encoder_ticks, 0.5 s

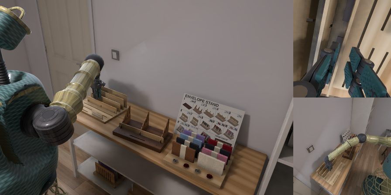R joints 105 -17 33 49 -32 -61 -37, 889 230 889, 0 0 -100, -98 18 0, 22. Torso joints 683. Base. Camera -430 -869 1744, 80 39 -45, 45 -89 3
3239,1850,2422,2603,1684,1355,1623,22,683,0,0,2048

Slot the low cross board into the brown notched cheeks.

3210,1846,2414,2587,1684,1365,1618,22,683,0,0,2048
